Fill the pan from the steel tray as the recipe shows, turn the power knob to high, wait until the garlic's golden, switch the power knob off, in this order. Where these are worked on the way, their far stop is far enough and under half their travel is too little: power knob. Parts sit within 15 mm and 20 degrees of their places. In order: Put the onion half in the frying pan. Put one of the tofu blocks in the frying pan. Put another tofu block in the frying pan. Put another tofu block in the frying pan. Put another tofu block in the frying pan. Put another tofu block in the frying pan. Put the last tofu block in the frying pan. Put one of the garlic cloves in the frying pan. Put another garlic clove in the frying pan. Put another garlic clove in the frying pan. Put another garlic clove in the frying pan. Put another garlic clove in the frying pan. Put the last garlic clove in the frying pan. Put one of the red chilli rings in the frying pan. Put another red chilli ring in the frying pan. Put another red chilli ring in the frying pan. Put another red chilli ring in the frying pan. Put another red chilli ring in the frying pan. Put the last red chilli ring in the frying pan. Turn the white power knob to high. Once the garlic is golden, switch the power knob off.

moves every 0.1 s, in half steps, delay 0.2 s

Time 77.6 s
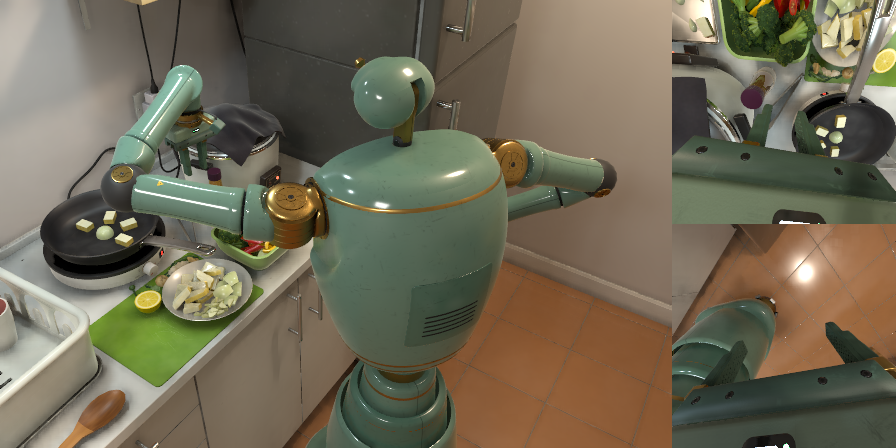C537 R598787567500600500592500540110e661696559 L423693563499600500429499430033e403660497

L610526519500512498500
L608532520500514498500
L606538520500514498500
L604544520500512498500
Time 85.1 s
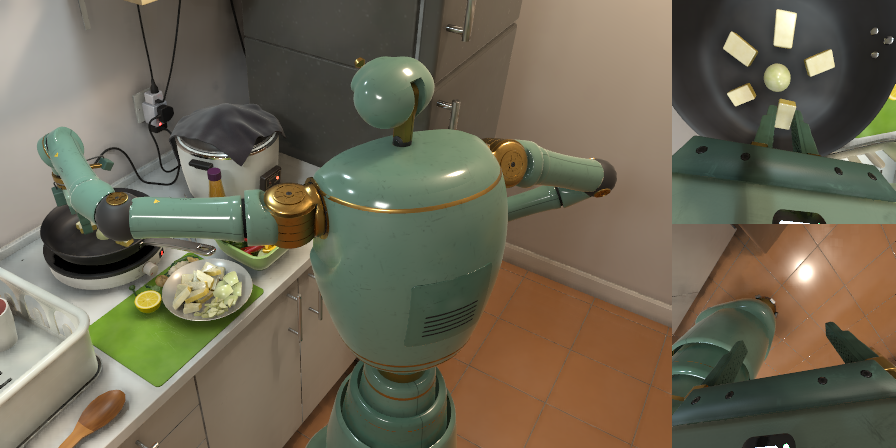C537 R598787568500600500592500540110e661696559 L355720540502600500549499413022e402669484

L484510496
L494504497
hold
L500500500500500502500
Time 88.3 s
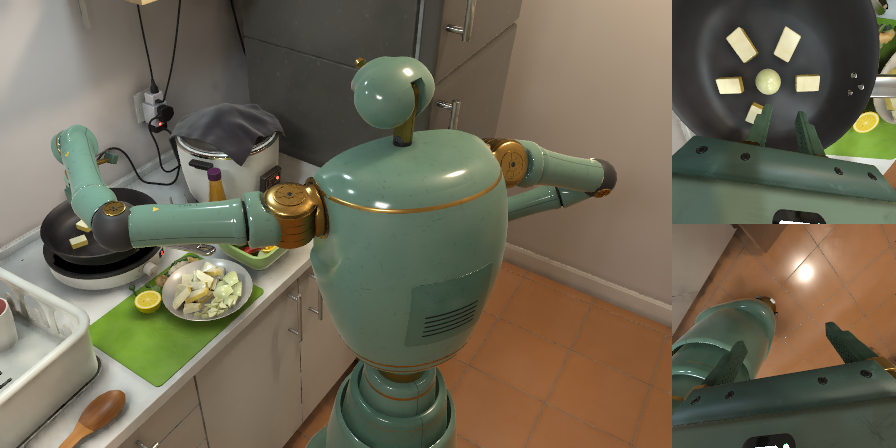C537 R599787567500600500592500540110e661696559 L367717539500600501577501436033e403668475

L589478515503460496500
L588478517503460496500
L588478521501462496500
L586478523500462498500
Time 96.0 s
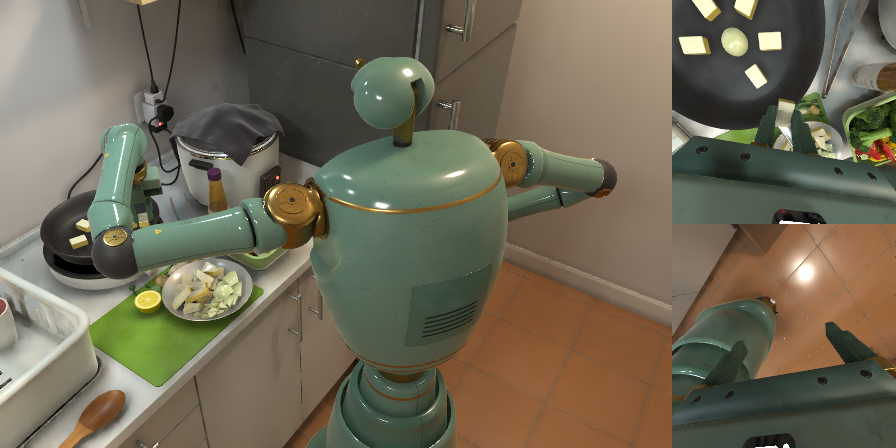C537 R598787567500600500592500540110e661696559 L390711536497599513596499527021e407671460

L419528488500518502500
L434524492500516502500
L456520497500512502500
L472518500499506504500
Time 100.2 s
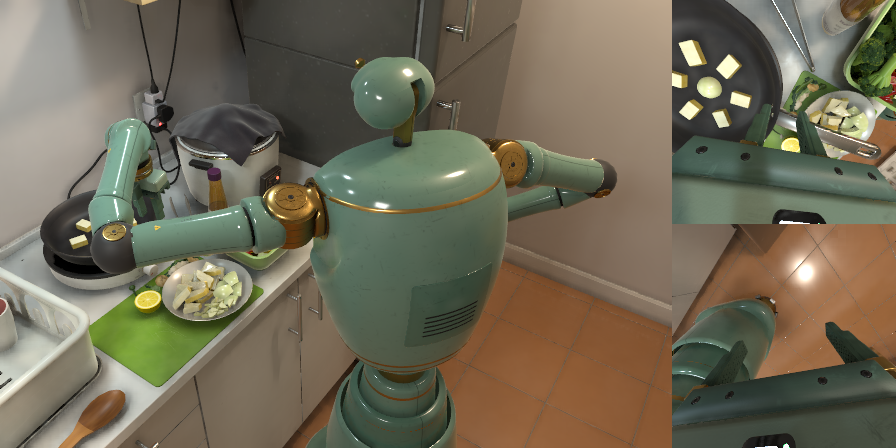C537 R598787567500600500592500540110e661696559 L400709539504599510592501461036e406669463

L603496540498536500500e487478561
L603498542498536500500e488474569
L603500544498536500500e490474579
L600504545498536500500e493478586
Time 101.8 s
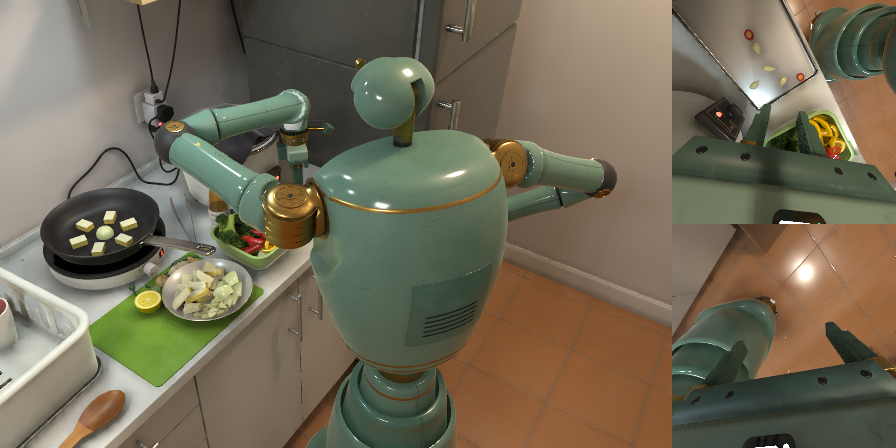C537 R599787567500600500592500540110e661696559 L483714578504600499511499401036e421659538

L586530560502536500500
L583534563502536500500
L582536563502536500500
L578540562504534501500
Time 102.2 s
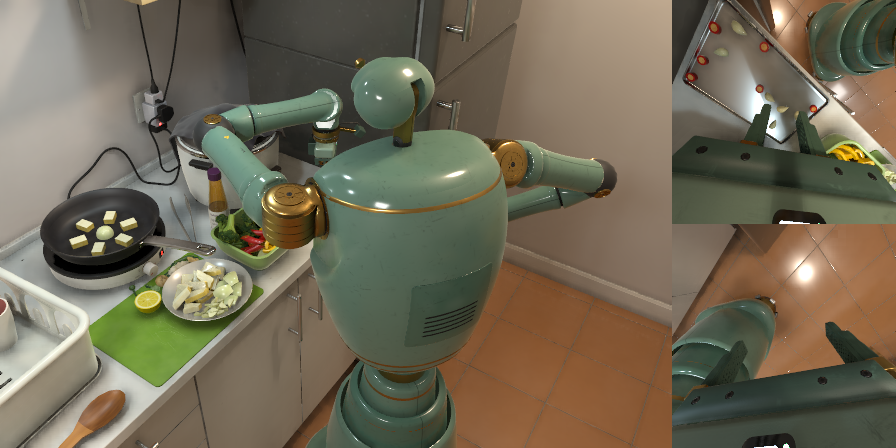C537 R599787568500600500592500540110e661696559 L501720590502600499485499401036e438665554

L570542559504532501500
L557540549502528500500
L544538541502524500500
L528532529504516501500
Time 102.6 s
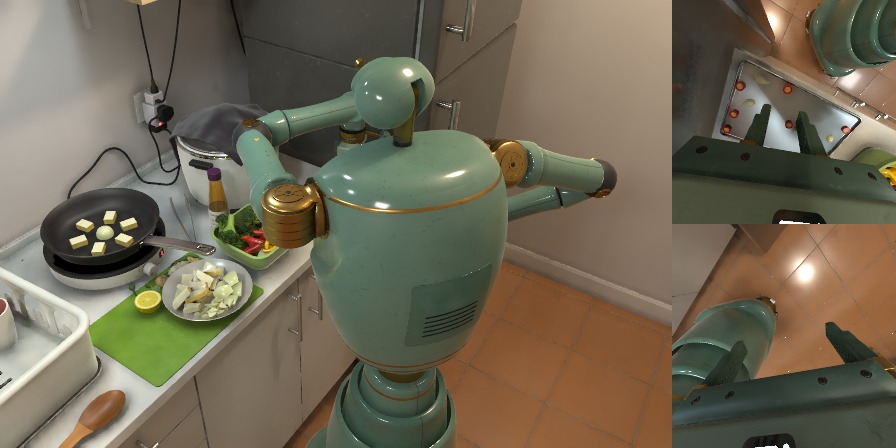C537 R599787568500600500592500540110e661696559 L518728603501600499461499408036e457673563

L516526517504512501500
L507514507
hold
hold
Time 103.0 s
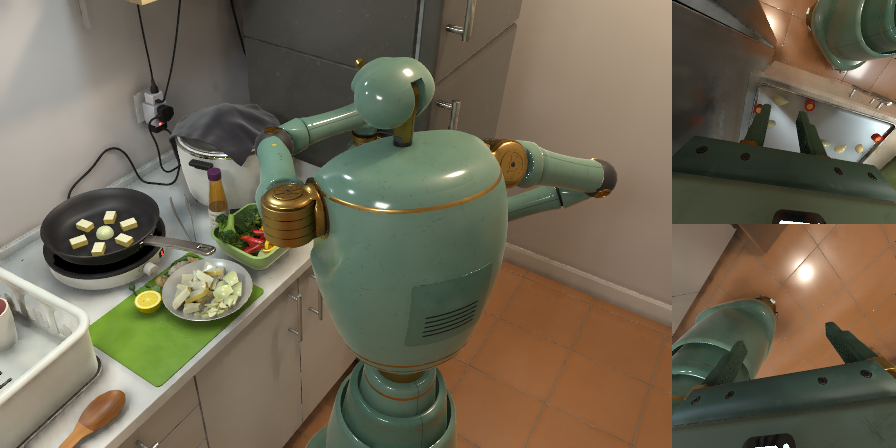C537 R599787568500600500592500540110e661696559 L524735610500600499449499414036e468679565

hold
hold
L502520500500504500500
L502540502500508500500
L502542502
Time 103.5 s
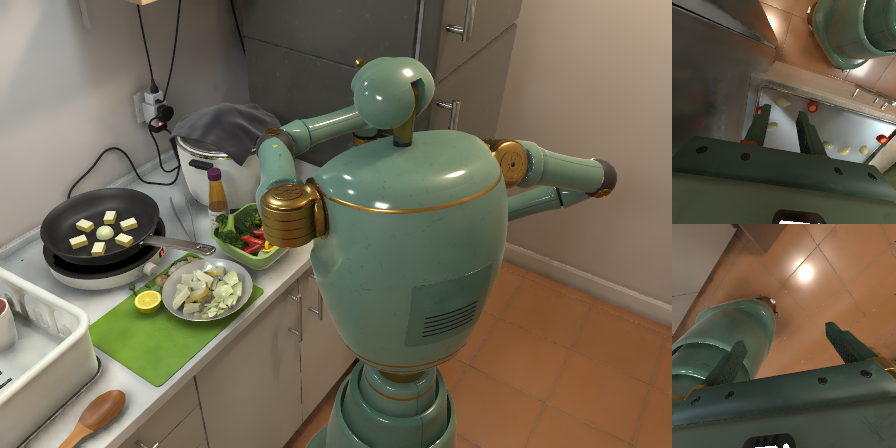C537 R599787568500600500592500540110e661696559 L525736610500600500448500415036e468680565

L500532500
L500518498
hold
hold
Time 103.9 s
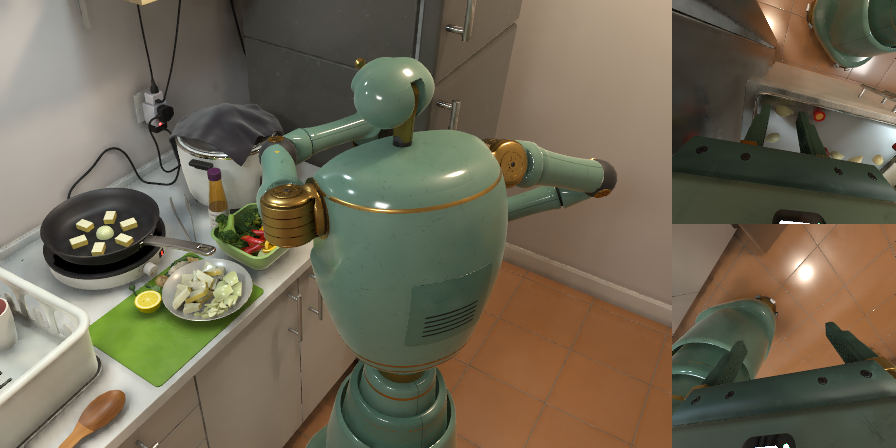C537 R599787568500600500592500540110e661696559 L525743611500600500445500417036e470685564

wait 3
L498502500
L498504500
L498504500
hold
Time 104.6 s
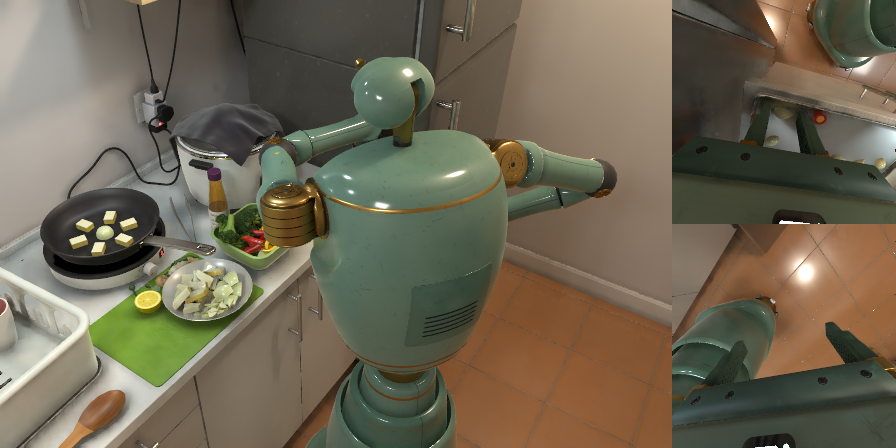C537 R599787568500600500592500540110e661696559 L525745610500600500445500417036e469686564

L500502500
L500504500
L500504498
L500500500
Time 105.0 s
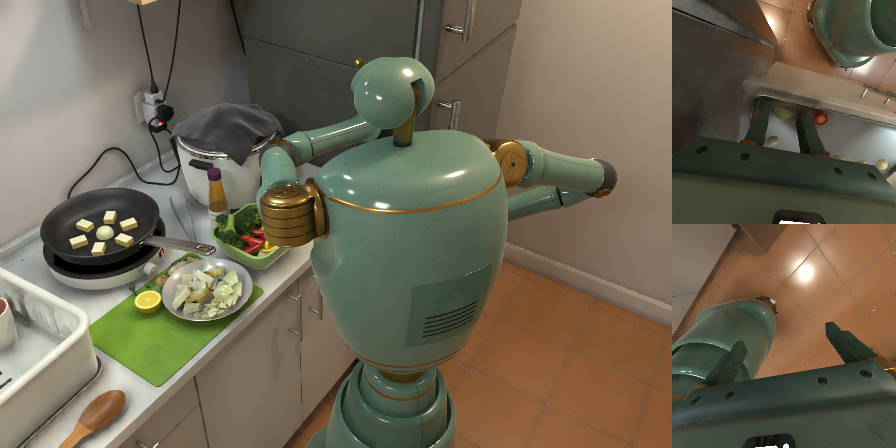C537 R599787568500600500592500540110e661696559 L525745611500600500445500417036e469686564

hold
L500498498
hold
hold
L500500500
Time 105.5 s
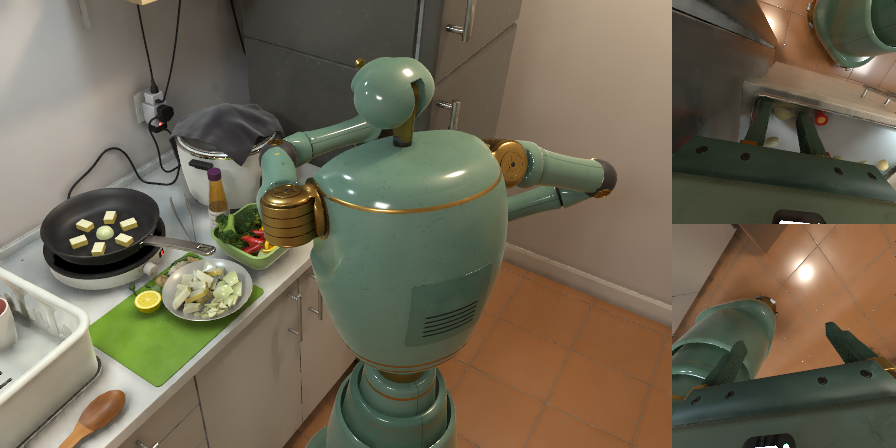C537 R599787568500600500592500540110e661696559 L525745611500600500445500417036e469686564

hold
hold
L500498498500500500487
hold
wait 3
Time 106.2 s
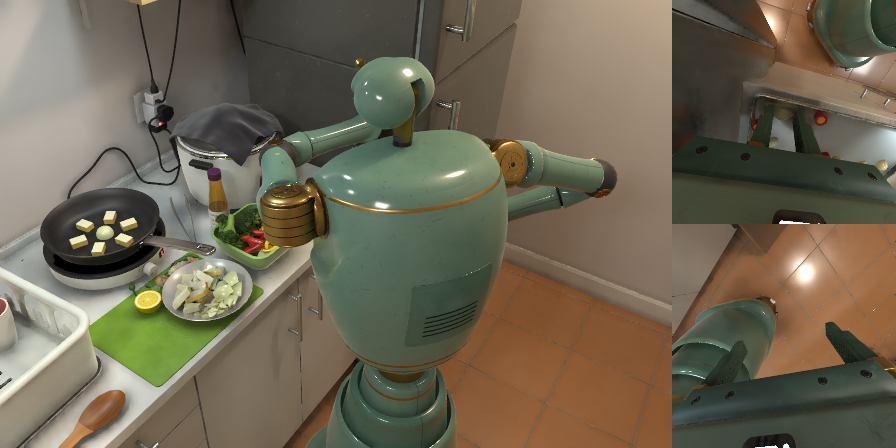C537 R599787568500600500592500540110e661696559 L525745610500600500445500417027e469686564

hold
L500480500
L496458497
L484442483
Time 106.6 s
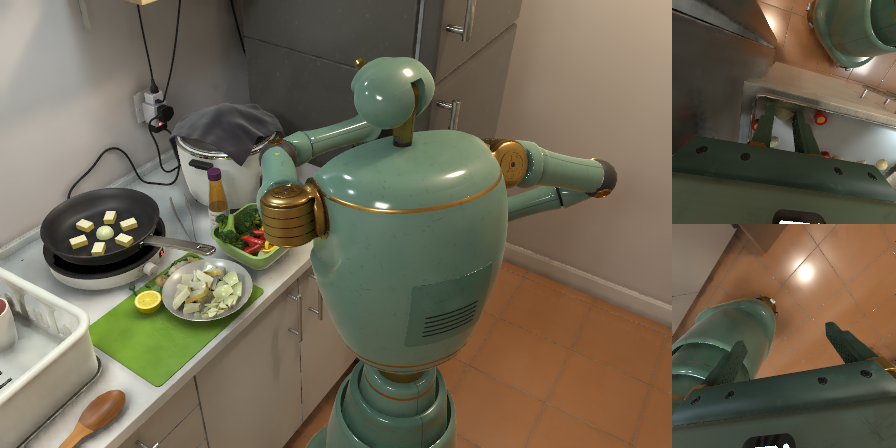C537 R599787568500600500592500540110e661696559 L525745611500600500445500417026e469686564

L472438471
L477460476
hold
hold
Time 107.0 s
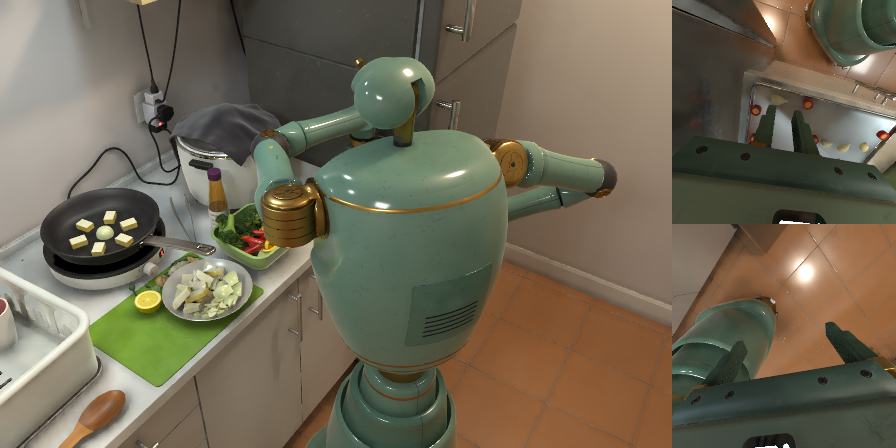C537 R599787568500600500592500540110e661696559 L522734608500600500445500417023e464679564

L502500500500492500500
L502500500500482500500
L502500502500474500500
L504500503500470500500
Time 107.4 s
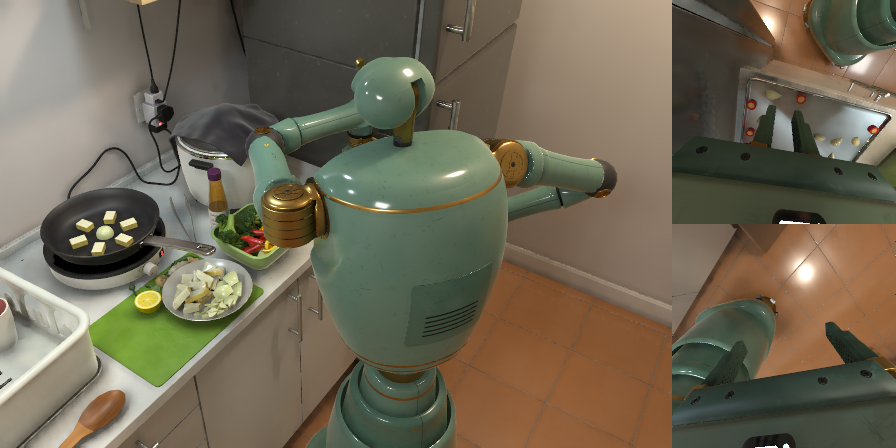C537 R599787568500600500592500540110e661696559 L521733607500600500447500415023e462678564

L504502503500466500500
L504502503500462500497
L504502503500462500500
L504500503500462500500
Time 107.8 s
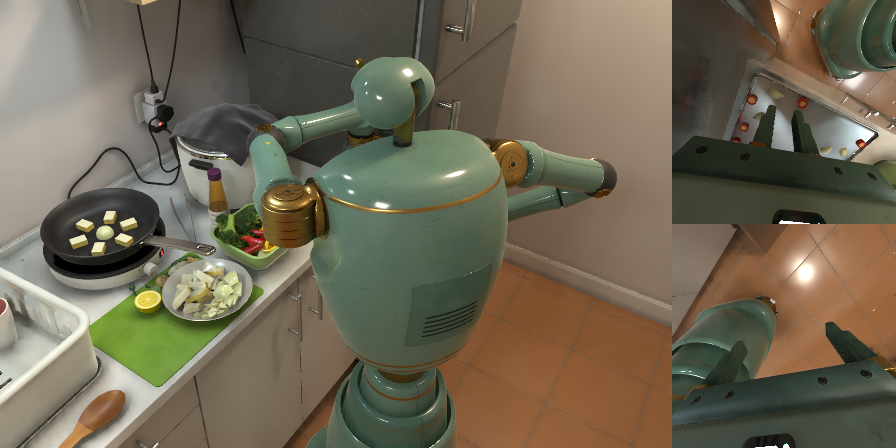C537 R599787568500600500592500540110e661696559 L521733607500600500466500406023e463677564

L502502502500462500500
L501502504500462500500
L503502505500462500500
L503502505500460500500
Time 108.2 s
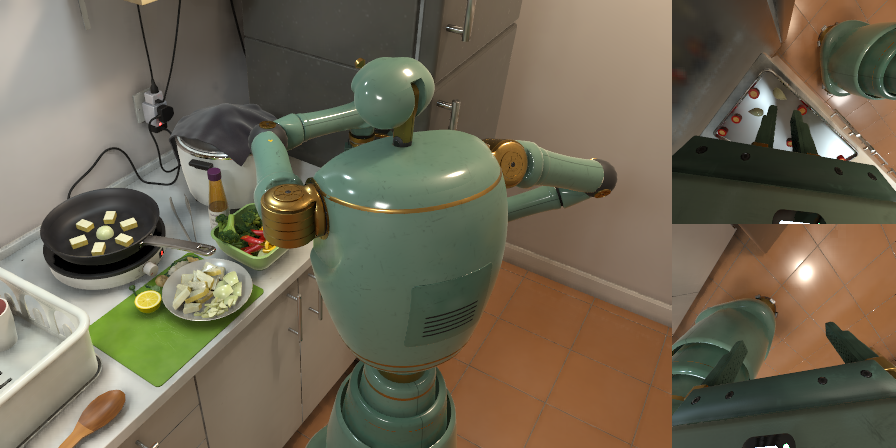C537 R599787568500600500592500540110e661696559 L522734608500600500495500400020e464675564

L504502503500462500500
L504500503500462500500
L504500503500462500500
L503502505500462500500
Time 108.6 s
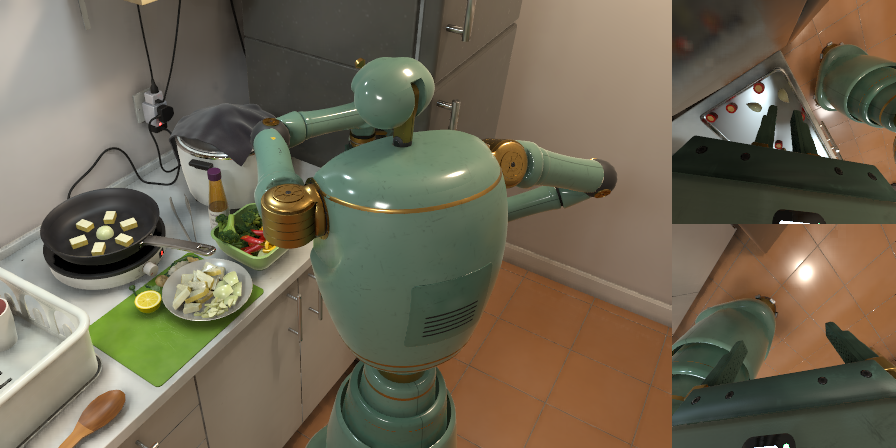C537 R599787568500600500592500540110e661696559 L523734609500600500524500403020e466673565

L503502505500462500500
L504502503500462500500
L504500503502462500500
L504500503502462500500
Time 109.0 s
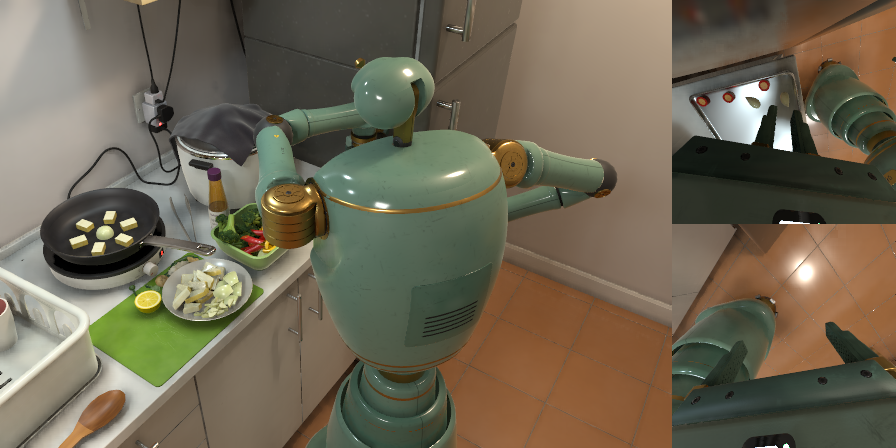C537 R599787568500600500592500540110e661696559 L524735610500600500551500414020e467671565

L504502503500462500500
L503502505500464500500
L504500503500470500500
L502500502500474500500
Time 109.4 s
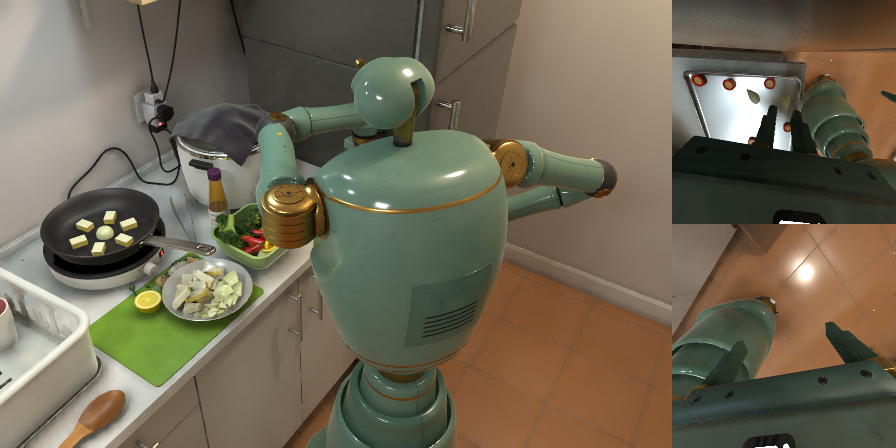C537 R599787567500600500592500540110e661696559 L524735611500600500573500432020e469669565

L502500500500480500500
L500500500500488500500
L500500500500494500500
hold
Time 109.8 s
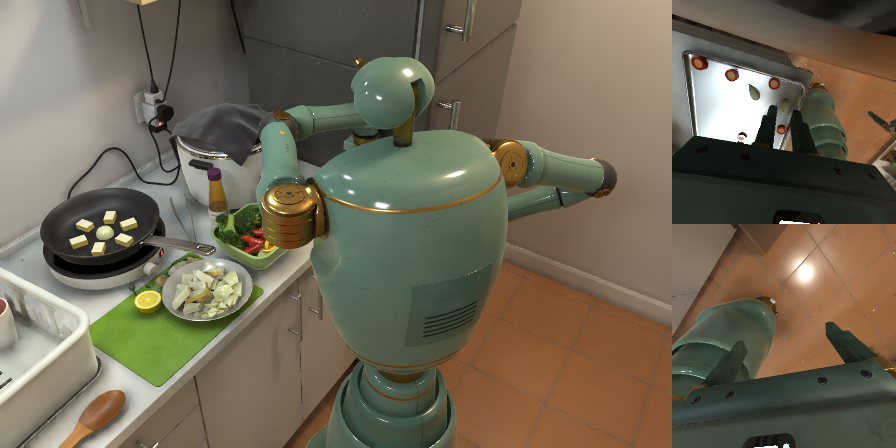C537 R599787568500600500592500540110e661696559 L525736611500600500585500448020e470668565

hold
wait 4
L498500498
hold
hold
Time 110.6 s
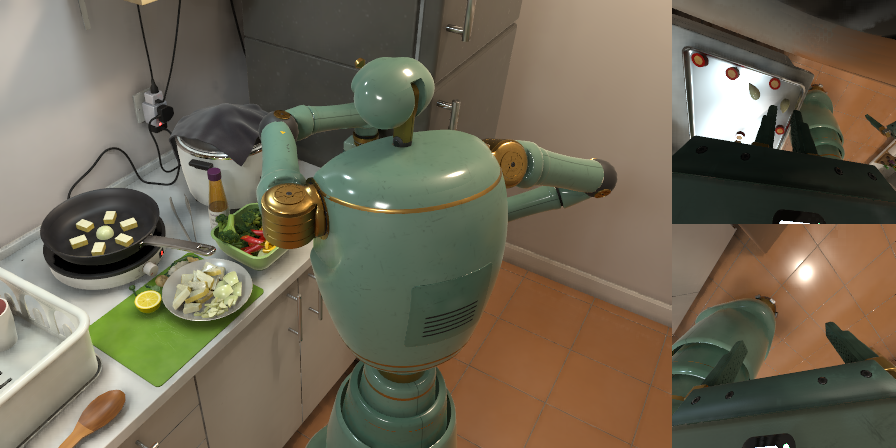C537 R599787568500600500592500540110e661696559 L525736611500600500587500450020e470668565

hold
L500502498500502500500
L500506498500504500500
L499508496500506500500
L499510496500506500500
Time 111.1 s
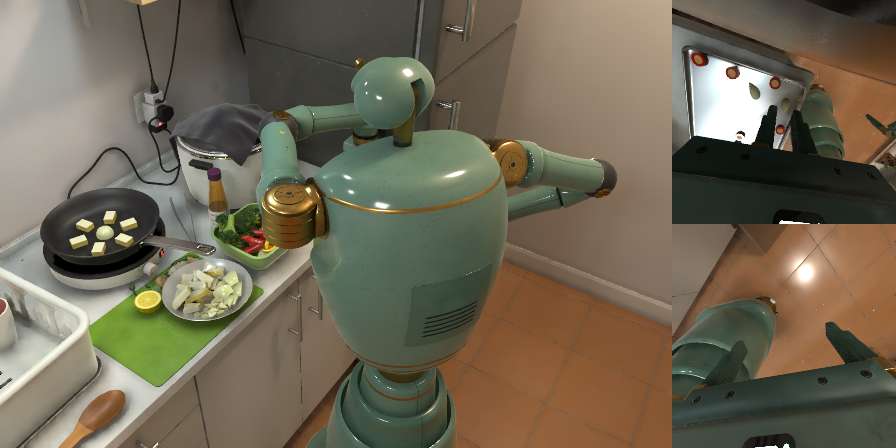C537 R599787568500600500592500540110e661696559 L525736611500600500586500450020e470668565

L499510496500506500500
L498510498500506500500
L498510498500504500500
L500512498
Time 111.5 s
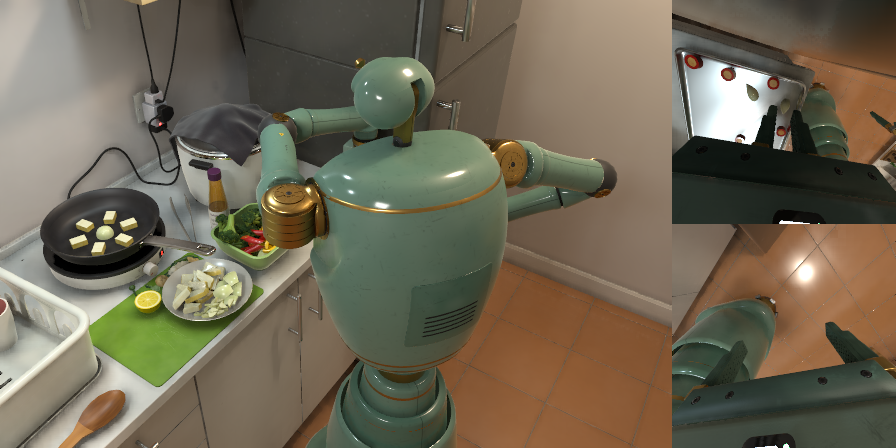C537 R599787568500600500592500540110e661696559 L524738611500600500584500446020e469670565

L500512498
L500510500
L500510500
L500510498
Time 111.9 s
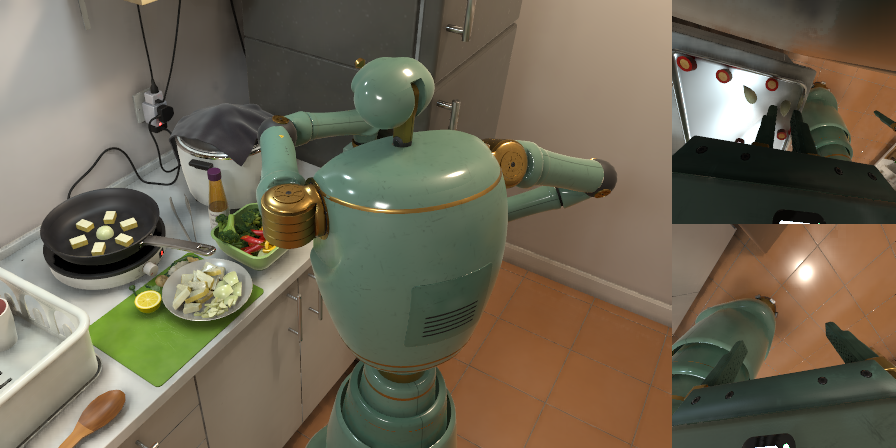C537 R599787568500600500592500540110e661696559 L524741610500600500583500444020e469672565

L500512498
L500512498
L500510500
L500498500
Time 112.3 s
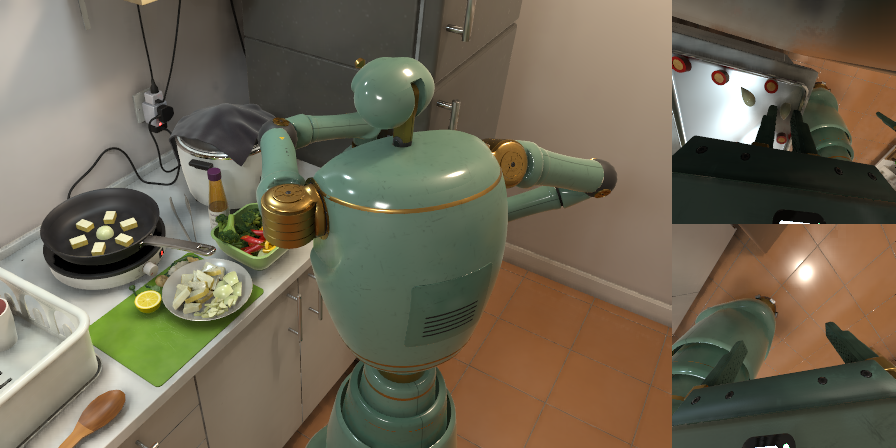C537 R599787568500600500592500540110e661696559 L524744610500600500583500444020e470673565

hold
hold
hold
hold
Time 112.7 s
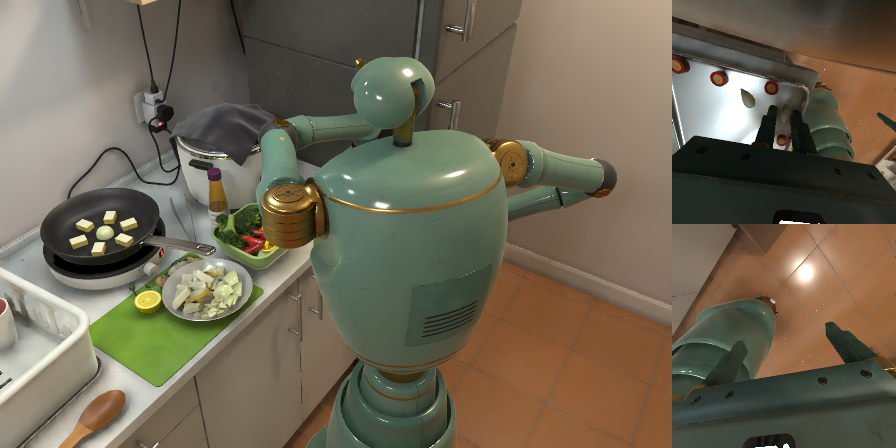C537 R599787568500600500592500540110e661696559 L524744610500600500583500444020e470674565

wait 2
L498498500
hold
L496498501
L493500503
L496502501
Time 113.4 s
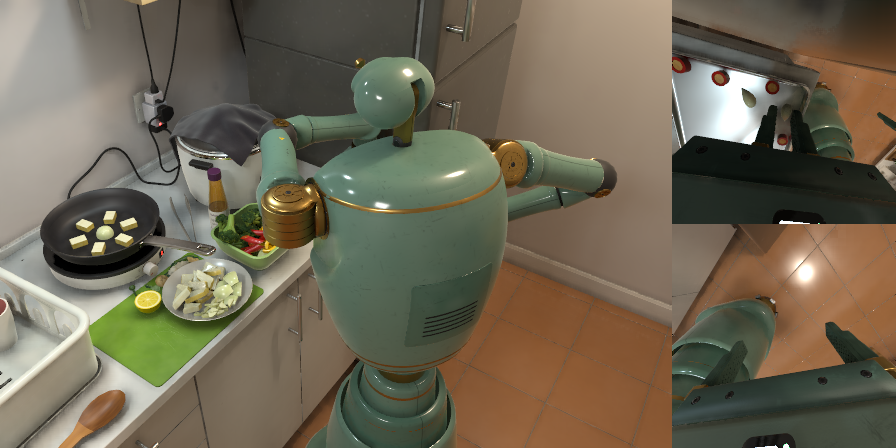C537 R599787568500600500592500540110e661696559 L524744610500600500583500444020e470674565

L498504500
L500506500
hold
L500502498
